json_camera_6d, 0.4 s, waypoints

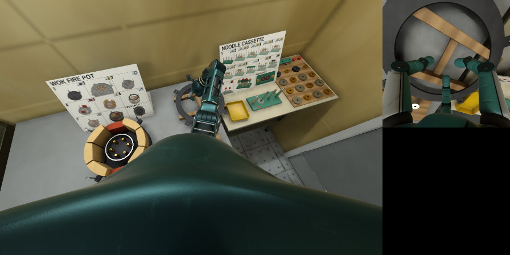R 50 -181 830, 2 27 96, 96 -26 6, 45, tips 0 -37 151, 24 14 150, -24 14 150. Base. Camera 752, 0 -41 -91
{"arm": {"position": [0.050, -0.181, 0.830], "rotation": [-0.270, -0.926, 0.264, 0.963, -0.264, 0.058], "gripper": 0.045, "thumb": [0.000, -0.037, 0.151], "index": [0.024, 0.014, 0.150], "middle": [-0.024, 0.014, 0.150]}, "base": [0.000, 0.000, 0.000]}

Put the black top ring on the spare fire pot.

{"arm": {"position": [0.061, -0.165, 0.873], "rotation": [-0.290, -0.905, 0.311, 0.956, -0.289, 0.052], "gripper": 0.060, "thumb": [0.000, -0.039, 0.153], "index": [0.033, 0.019, 0.153], "middle": [-0.033, 0.020, 0.152]}, "base": [0.000, 0.000, 0.000]}
